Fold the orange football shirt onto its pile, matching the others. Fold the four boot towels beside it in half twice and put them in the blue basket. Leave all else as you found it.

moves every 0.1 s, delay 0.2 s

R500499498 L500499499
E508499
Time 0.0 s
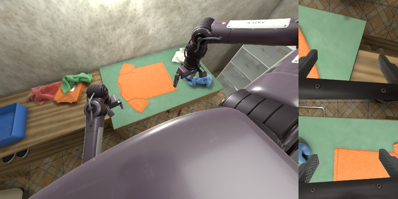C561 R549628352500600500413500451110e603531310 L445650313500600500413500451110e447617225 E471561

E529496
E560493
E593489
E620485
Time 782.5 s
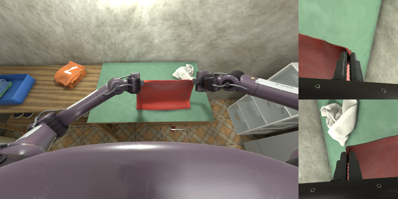C560 R572639368498574567502567426003e621555271 L480641365498574567498433574005e408596278 E500560

R499510509 L499510509
R499509509 L499509508499500499500
R500509508499500500500 L499509508
R499508507 L499508507
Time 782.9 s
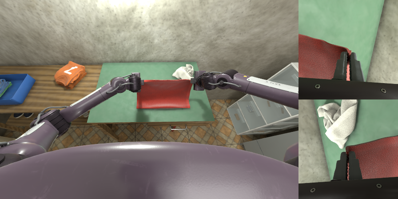C560 R571645373498575566502566425003e618557275 L480646370498575566498434575005e410596280 E500560

R499507506 L498507506
R499507505500500499500 L499506506499500500500
R499505505 L499506505
R499502503500500500500 L499503502
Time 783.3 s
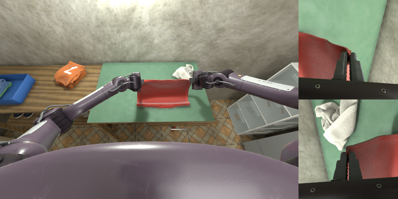C560 R572649376498576565502565424003e616559278 L479650373498576565497435576005e412596281 E500560

hold
hold
hold
hold
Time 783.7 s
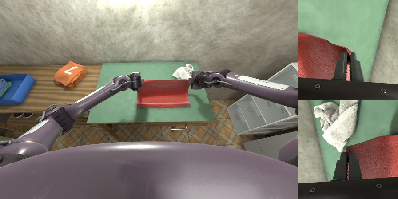C560 R571650377498576565502565424003e615560279 L479651374498577564497436577005e413596281 E500560

R499499499
hold
hold
hold
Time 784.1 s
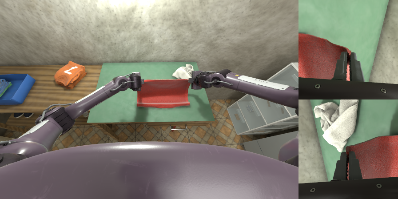C560 R571650377498576565502565424003e615560279 L479651374498577564497436577005e413596282 E500560

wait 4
R499496499 L499496499
R499493498 L499493499
R500490498 L499491498501500500500
R500489497 L499489497
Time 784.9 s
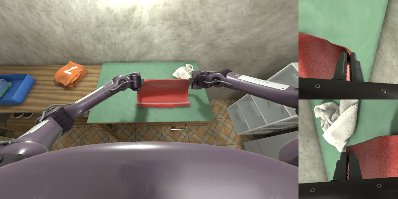C560 R571649377498576565502565424003e615559278 L479650374498577564497436577005e413596281 E500560

R499488497501500500500 L499488497501500500500
R499487497 L499488497502500500500
R500487497501500500500 L499488497
R499487496 L499487497501500500500
